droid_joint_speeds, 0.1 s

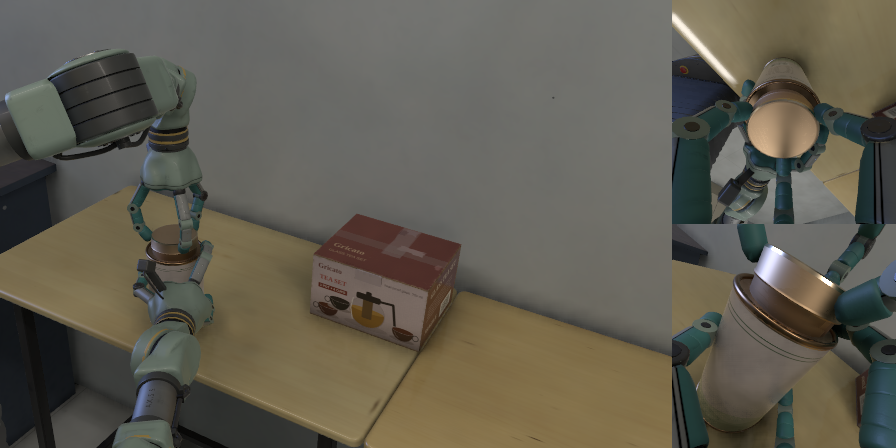R joints 54 -12 -83 65 -135 3 -84, 486 378 88, 26 96 -8, 97 -26 0, 108, tips 0 -72 146, 52 29 146, -47 29 147. L joints 115 -15 113 100 44 89 -63, 469 387 164, 1 -7 -100, 76 64 -3, 68, tips 0 41 146, 38 -21 146, -36 -21 146. Torso joints 254. Camera 363 -625 749, 31 82 -48, 95 -31 7

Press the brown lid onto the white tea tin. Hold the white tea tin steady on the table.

[0.00, 0.00, 0.00, 0.00, 0.00, 0.00, 0.00, 0.35, 0.000, 0.000, 0.000, 0.000, 0.000, 0.000, 0.000, 0.000, 0.000, -0.08, -0.16, -0.09, 0.10, 0.09, -0.13, 0.08, 0.63, 0.000, 0.000, 0.000, 0.000, 0.000, 0.000, 0.000, 0.000, 0.000, 0.000]
